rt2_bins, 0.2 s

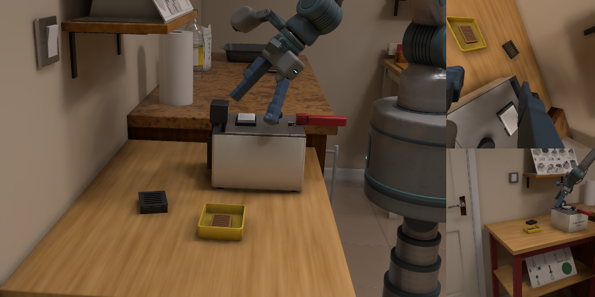R 399 456 221, 60 29 -74, 78 -39 48, 90. Camera -32 1523 473, 38 -87 -31, -91 -41 2

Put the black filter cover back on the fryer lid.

0 123 148 124 101 120 169 0
